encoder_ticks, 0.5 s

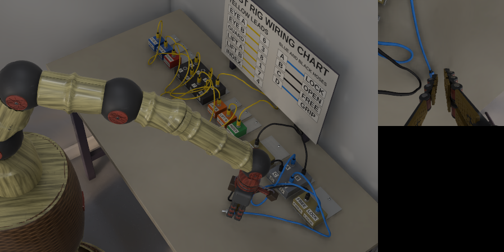R joints 12 29 60 40 3 57 -165, 672 -129 63, -11 6 -99, -49 -87 0, 14. Torso joints 310. Base. Camera 378 -916 1502, 11 62 -78, 99 -17 1
2188,2382,2732,2506,2078,2692,175,14,310,0,0,2048

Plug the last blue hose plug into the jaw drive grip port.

2164,2400,2723,2497,2080,2690,196,33,310,0,0,2048
